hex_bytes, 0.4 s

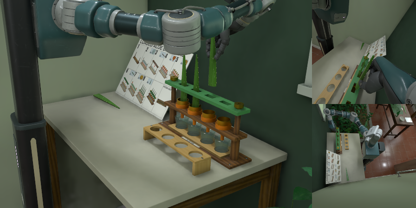R 190 266 1175, -27 95 -17, -54 0 84, 9, tips 14 30 124, 15 65 125, 7 44 69, -10 41 62, -21 39 56. Base. Camera 595, 0 35 94, 100 -1 0

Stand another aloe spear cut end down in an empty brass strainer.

7A07F78FE80A7F8808FFF800800800800800800800800800800800800800800800800800800
